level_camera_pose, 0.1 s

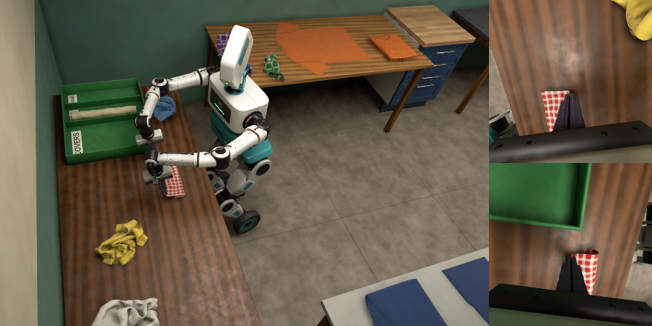R -275 1553 1379, 19 98 6, 93 -20 30, 2. L -201 1551 1149, 18 98 6, -93 19 -30, 2. Base. Camera 1606, 9 74 66, 99 -12 0
R431888595519598506593480530002 L450888537518598506407519470002 B500500500

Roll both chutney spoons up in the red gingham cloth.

R429892594520598506593479530000 L447892536519598506407520470000
